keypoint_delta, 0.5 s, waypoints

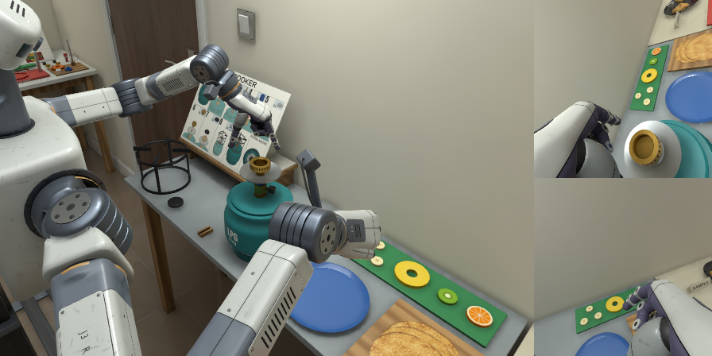R 144 476 552, -6 72 70, 100 0 9, 48, tips 15 4 124, 15 90 126, 6 43 74, -10 40 66, -21 39 60. L -23 494 890, 0 100 0, -100 0 6, 71, tips 15 12 123, 16 -104 124, 7 -43 74, -10 -40 66, -21 -39 59. Base. Camera 820, 1 56 83, 100 -2 0

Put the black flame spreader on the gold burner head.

R428497636474513464450513492t500505500i500494500m500500499r500500499l500500499 L405459611496499466505499487t500500500i500498500m500500500r500500500l500500500 B500500500
